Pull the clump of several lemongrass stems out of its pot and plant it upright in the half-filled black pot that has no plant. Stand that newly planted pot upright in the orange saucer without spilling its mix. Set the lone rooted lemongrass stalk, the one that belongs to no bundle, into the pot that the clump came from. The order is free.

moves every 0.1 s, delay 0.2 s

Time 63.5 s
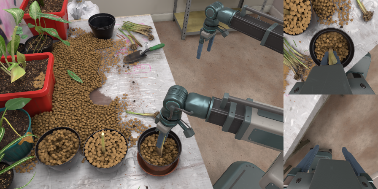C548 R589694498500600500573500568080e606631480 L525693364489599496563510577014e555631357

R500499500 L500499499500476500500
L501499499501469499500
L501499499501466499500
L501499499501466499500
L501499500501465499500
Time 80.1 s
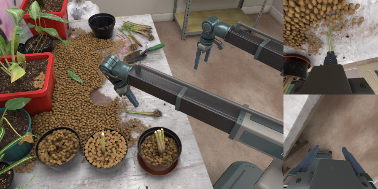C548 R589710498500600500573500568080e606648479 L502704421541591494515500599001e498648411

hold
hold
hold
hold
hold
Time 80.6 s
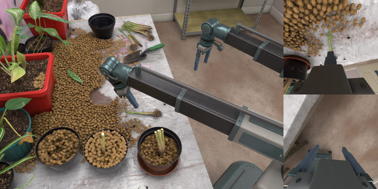C548 R589714499500600500573500568080e606651480 L502708421542591493515500599000e497651411

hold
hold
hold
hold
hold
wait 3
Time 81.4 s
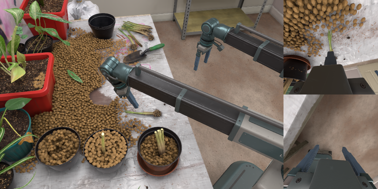C548 R589714498500600500573500568080e606651480 L502708421542591493515500599000e497651411

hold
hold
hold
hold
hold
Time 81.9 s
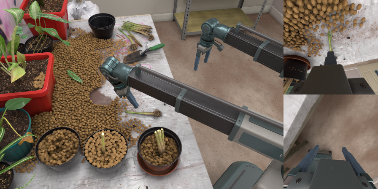C548 R589714499500600500573500568080e606651480 L502708421542591493515500599000e497651411

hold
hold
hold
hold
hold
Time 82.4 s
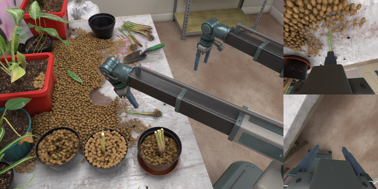C548 R589714499500600500573500568080e606651480 L502708421542591493515500599000e497651411

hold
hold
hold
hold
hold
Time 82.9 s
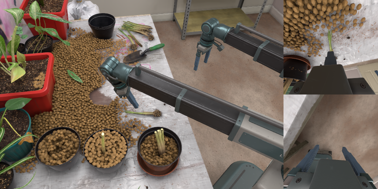C548 R589714498500600500573500568080e606651480 L502708421542591493515500599000e497651411

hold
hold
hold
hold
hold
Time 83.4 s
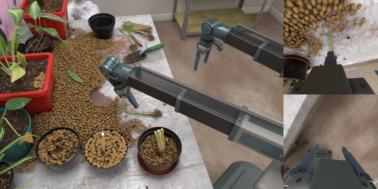C548 R589714498500600500573500568080e606651480 L502708421542591493515500599000e497651411

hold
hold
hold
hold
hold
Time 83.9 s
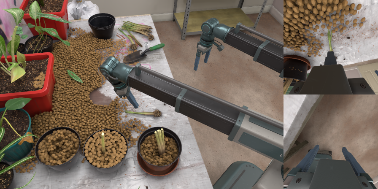C548 R589714499500600500573500568080e606651480 L502708421542591493515500599000e497651411

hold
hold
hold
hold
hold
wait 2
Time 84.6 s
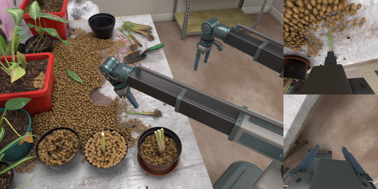C548 R589714498500600500573500568080e606651480 L502708421542591493515500599000e497651411

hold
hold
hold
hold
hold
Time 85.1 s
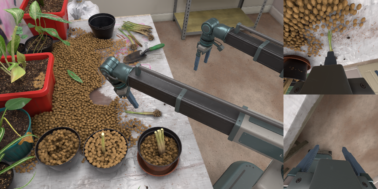C548 R589714499500600500573500568080e606651480 L502708421542591493515500599000e497651411

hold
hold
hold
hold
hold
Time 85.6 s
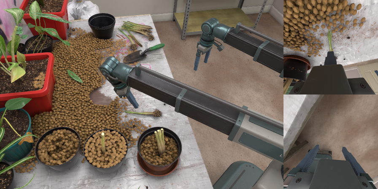C548 R589714498500600500573500568080e606651480 L502708421542591493515500599000e497651411

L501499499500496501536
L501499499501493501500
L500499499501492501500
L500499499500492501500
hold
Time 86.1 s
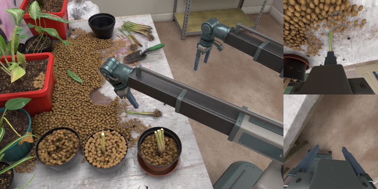C548 R589714498500600500573500568080e606651480 L502709421541591497508500600012e498651409

hold
hold
hold
hold
hold
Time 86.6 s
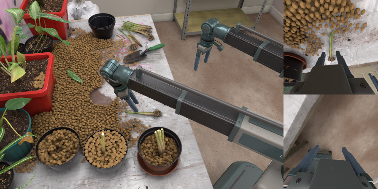C548 R589714499500600500573500568080e606651480 L502709421541591499503500600036e498651408

R500501499 L501501500
R500508499e499510500 L501508500e500510500
R501516500e500517501 L500517500e501517500
R501521500e500521501 L500521500e501521499
R500521500e500522501 L501521500e501522499
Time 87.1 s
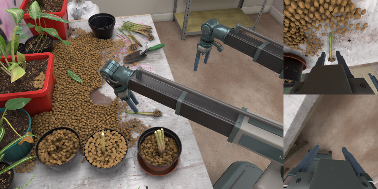C548 R589716498500600500573500568080e606653479 L502711421541591499503500600036e498653408

R500516500e499518500 L501516499e500518499
R501508499e500510500 L501508499e500510499
hold
hold
hold
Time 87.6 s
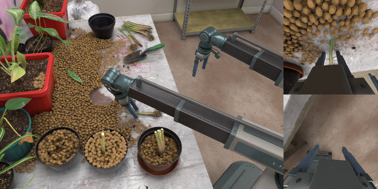C548 R589726498500600500573500568080e606663479 L502721421541591499503500600036e498663408

hold
hold
hold
hold
hold
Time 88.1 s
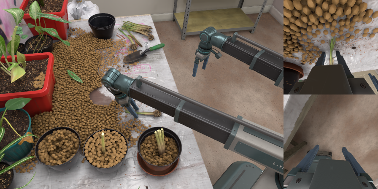C548 R589726498500600500573500568080e606663479 L502721421541591499503500600036e498663408

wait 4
L500498500500500500495
hold
hold
hold
L501498499500500501495
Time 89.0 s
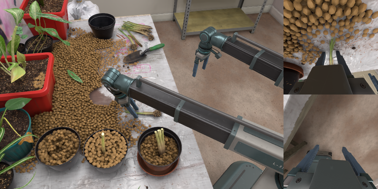C548 R589726498500600500573500568080e606663479 L502721421541591499503500600036e498663408

hold
L501498500500500500495
hold
L501498500501500500495
hold
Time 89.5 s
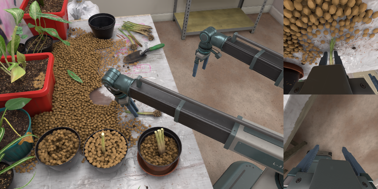C548 R589726498500600500573500568080e606663479 L502721421540591498503500600021e498663408

L501498499500500500495
hold
L500498500500500500497
hold
L501498500500500500497
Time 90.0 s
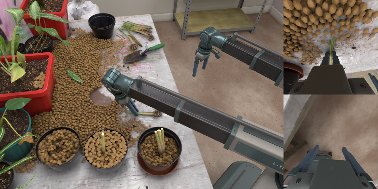C548 R589726498500600500573500568080e606663479 L502721421541591499503500600009e498663408

hold
hold
hold
hold
hold
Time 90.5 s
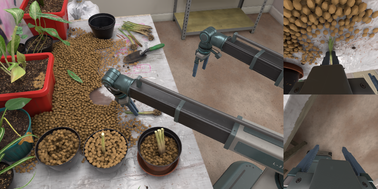C548 R589726498500600500573500568080e606663479 L502721421541591499503500600008e498663408

hold
hold
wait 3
R500496500 L501496500
R500490500e499492501 L501490500e500492500
R501483500e500485501 L500483499e500485500
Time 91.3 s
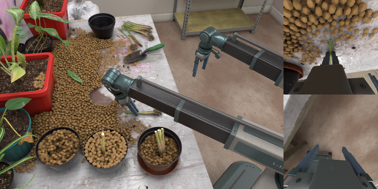C548 R589726498500600500573500568080e606663479 L502721421541591499503500600008e498663408

R501477500e500481500 L500477499e498481500
R501472500e500479500 L501471500e496479501
R501470499e500478500 L501470500e496478501
R501470499e500479500 L500471499e497479500
R500470500e499479500 L501472499e499479500
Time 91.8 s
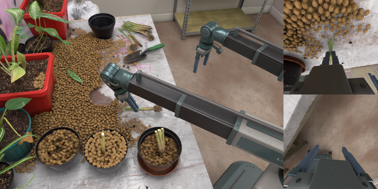C548 R589717499500600500573500568080e606655480 L502712421542591499503500600008e497655408

R500470500e499479501 L501472500e500479500
R501470499e500479500 L501472500e499479501
R501471499e500479500 L501472500e499479500
R501471500e499479501 L501473499e500479500
R500475500e499479501 L501477499e502479500
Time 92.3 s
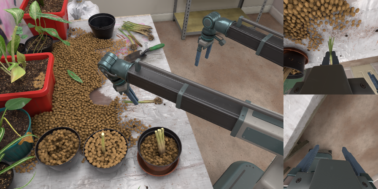C548 R589705498500600500573500568080e606642479 L502699421542591499503500600008e497642408

R501482500e499484501 L501483500e503484500
hold
hold
R500499499
hold
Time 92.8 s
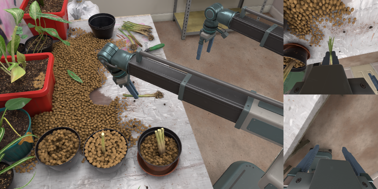C548 R589696499500600500573500568080e606633480 L502690421541591499503500600008e498633408

hold
R501498500
hold
hold
hold
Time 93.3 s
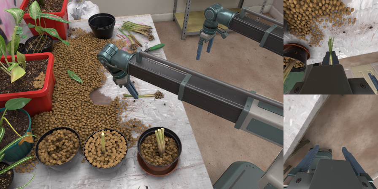C548 R589696498500600500573500568080e606633479 L502691421541591499503500600008e498633408

hold
hold
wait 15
L493499500503501502500
L485500500507502504500
L477501500510504505500
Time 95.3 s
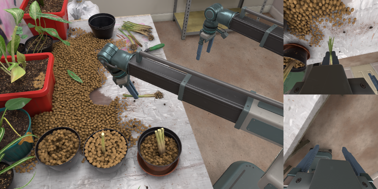C548 R589696499500600500573500568080e606633480 L501691421540592500504498600008e497633407

L470501501513505508500
L461501502516506511500
L455499502517507513500
L452497502517507515500
L451494501517507516500
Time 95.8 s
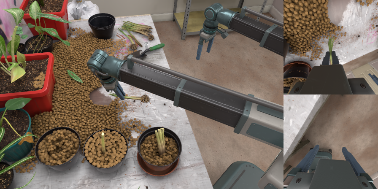C548 R589696498500600500573500568080e606633480 L484692422528594519514477596008e491633400

L451491501516506517500
L451489501515505519500
L450486501513504520500
L449483500512503520500
L449481500511503521500
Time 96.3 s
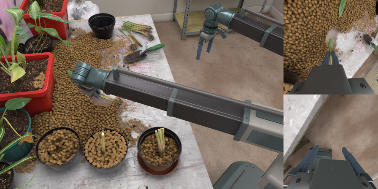C548 R589696499500600500573500568080e606633480 L457689423501589546536457583008e480633386

L449478498510502523500
L454476491508500523500
L461474481506499523500
L474474467505498523500
L486474454503497521500
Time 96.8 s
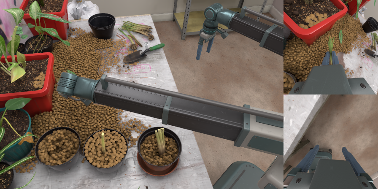C548 R589696498500600500573500568080e606633480 L429679421469573561557462573008e472633376

L497476448502497519500
L503479446500496516500
L505481445499495515500
L506481445498495515500
L506483451498496513500
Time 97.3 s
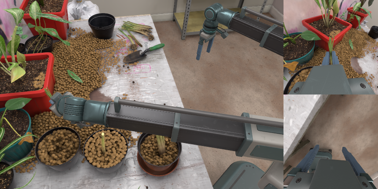C548 R589696498500600500573500568080e606633480 L423667394442554561563482576008e483633353

L505485459498496510500
L503488467498496508500
L503490473498496507500
L503492481498497505500
L502494487499498503500
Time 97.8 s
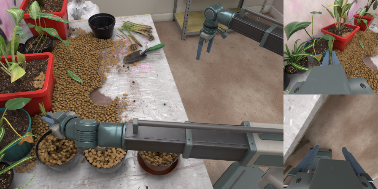C548 R589696498500600500573500568080e606633480 L425660371428543554559498581008e495633335

L502496494500499502500
L502497499500500501500
hold
L501498500
hold
hold
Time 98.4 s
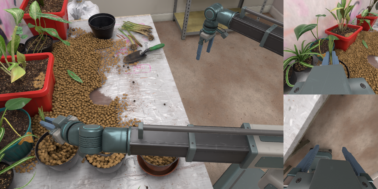C548 R589696498500600500573500568080e606633480 L426659366425541552557501582008e498633332

hold
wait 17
R501503500e500504500 L501502500e499504500
R501509500e500511500 L501509500e499511500
R501517500e500517500 L501516500e499517500
R501522500e500521500 L501522500e499521500
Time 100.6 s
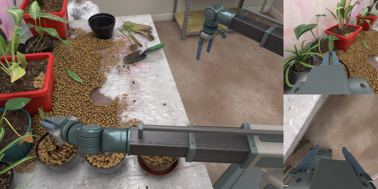C548 R589697498500600500573500568080e606635480 L426660366425541552557501582008e498635332

R501527500e500522500 L501526500e498522501
R501526499e500521500 L501525500e498521501
R501526499e500521500 L501522500e499521500
R501527500e499521500 L501523499e499521500
R501526500e499521501 L501522499e499521500
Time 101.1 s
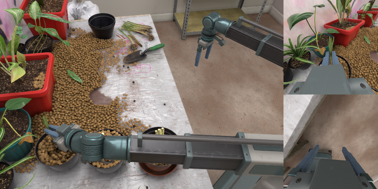C548 R589708498500600500573500568080e606645480 L426672366425542552557501582008e498645332

R501527500e500521500 L501522500e500521500
R501526500e499521500 L501522500e500521500
R500523500e499521500 L501518500e501521500
R500516500e499517500 L502512500e501517499
hold
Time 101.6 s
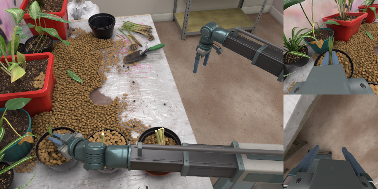C548 R589720498500600500573500568080e606657480 L426684366425542552557501582008e498657332

hold
hold
hold
hold
hold
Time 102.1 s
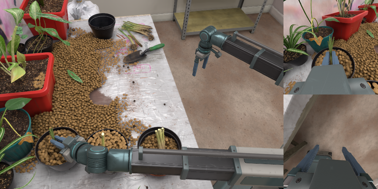C548 R588725498500600500573500568080e606662480 L426688366425540552557501582008e498662332

hold
hold
R501497500 L501496500
R501493500e500495500 L501493500e499495500
R501492499e500493500 L501492500e499493500
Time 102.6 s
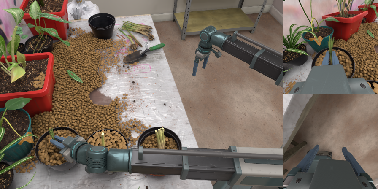C548 R588725498500600500573500568080e606662480 L426688366425540552557501582008e498662332

L501494499
R501498500
hold
R501498500 L501498500
hold
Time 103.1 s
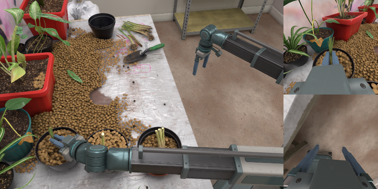C548 R589723498500600500573500568080e606660480 L426686366425540552557501582008e498660332

hold
hold
hold
L501498500500500500536
hold
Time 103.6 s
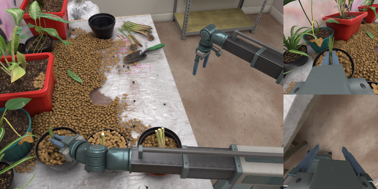C548 R589723498500600500573500568080e606660480 L426686366425540552557501582008e498660332

hold
hold
hold
hold
hold
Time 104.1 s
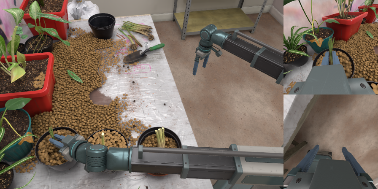C548 R589723498500600500573500568080e606660480 L426686366425541552557501582018e498660332

hold
hold
hold
hold
hold
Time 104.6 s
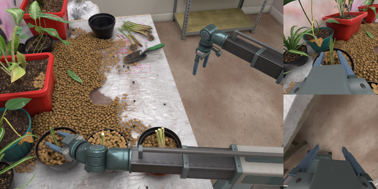C548 R589723498500600500573500568080e606660480 L426686366425541552557501582044e498660332

hold
L506496496501500501500
L513494492501500502500
L520491487502500503500
L524488483503500504500
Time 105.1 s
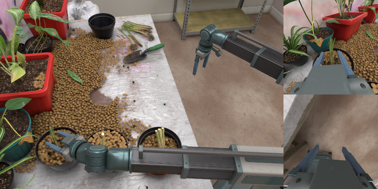C548 R589723498500600500573500568080e606660480 L427685366425540552557501582044e499660331

L526487482503500504500
L526487483503500504500
L522489485503500504500
L518490488502500503500
L513492492501500503500
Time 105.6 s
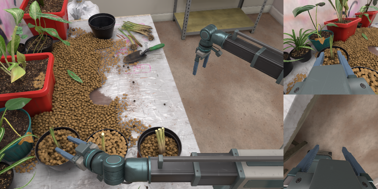C548 R589723498500600500573500568080e606660480 L440680356422531554557501582044e515660322

L509494494501500502500
L505496497
hold
hold
hold
